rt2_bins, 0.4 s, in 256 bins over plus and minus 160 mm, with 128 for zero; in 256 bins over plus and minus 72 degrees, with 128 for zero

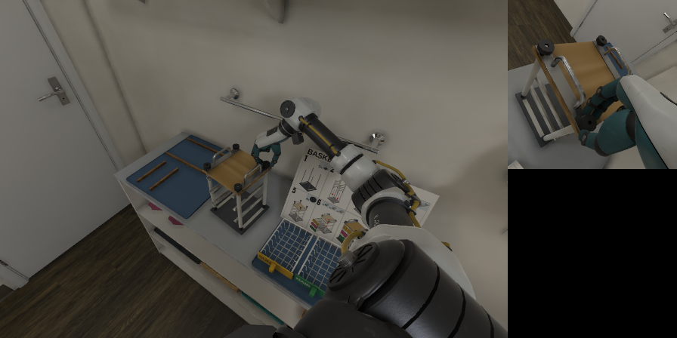R 461 -502 255, 0 0 -100, 78 63 0, 21, tips 15 28 125, 24 64 125, 7 65 125, -10 41 66, -21 39 60. Base. Head -43 43. Camera 52 -64 786, 53 -50 -68, -68 -73 0

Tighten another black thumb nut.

0 128 127 128 128 128 115 246 129 134 126 127 126 127 127 124 127 128 128 125 129 128 125 128 128 128 128 128
